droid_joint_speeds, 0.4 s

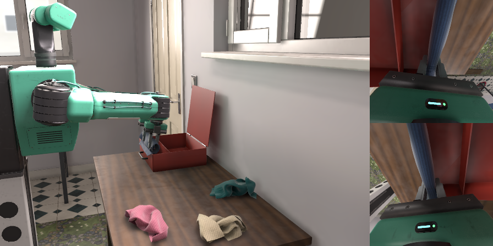R joints 81 -19 -98 58 96 -83 -14, 502 251 116, -19 0 -98, 98 0 -19, 22. L joints 54 63 -63 105 81 -97 -51, 502 383 117, -19 -1 -98, -98 0 19, 21. Torso joints 685. Base. Camera 130 -1332 618, 32 92 -23, 94 -33 -2

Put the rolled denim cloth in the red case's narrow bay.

[-0.07, -0.04, -0.02, -0.14, -0.04, 0.02, -0.10, 0.89, -0.03, -0.06, -0.02, -0.11, -0.06, 0.05, -0.06, 0.88, 0.000, 0.000, 0.000, 0.000]
